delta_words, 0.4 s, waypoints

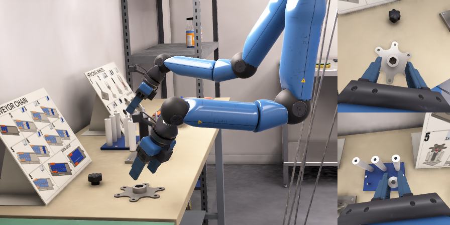R -170 390 2090, -63 77 4, 6 0 100, 22. L -94 448 1455, -43 81 39, 67 0 74, 61. Base. Camera 517, -1 19 98, 100 5 0

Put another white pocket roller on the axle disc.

R right 21 up 89 near 115 ccw 9 close 12 L right 0 B500500500
